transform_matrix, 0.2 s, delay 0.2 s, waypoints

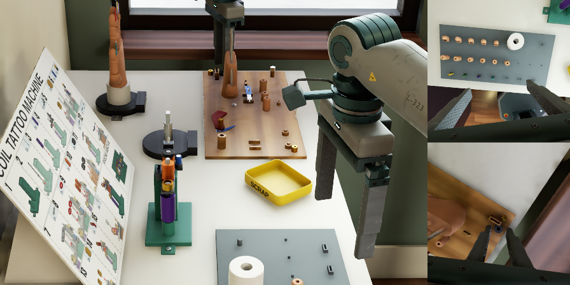R 461 -659 39, 0 0 -100, 16 -99 0, 35. L 528 194 178, 0 0 -100, 0 -100 0, 128. Base. Camera 914 925 767, -23 -83 -50, -97 25 1
right matrix: 0.986 0.164 -0.002 0.461 0.164 -0.986 0.000 -0.659 -0.002 0.000 -1.000 0.039; gripper: 0.035
left matrix: 1.000 0.001 -0.002 0.528 0.001 -1.000 0.002 0.194 -0.002 -0.002 -1.000 0.178; gripper: 0.128
base: 0.000 0.000 0.000

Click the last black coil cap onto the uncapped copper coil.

right matrix: 0.986 0.165 -0.002 0.462 0.165 -0.986 0.002 -0.657 -0.002 -0.002 -1.000 0.036
left matrix: 1.000 0.001 -0.001 0.527 0.001 -1.000 0.001 0.195 -0.001 -0.001 -1.000 0.178
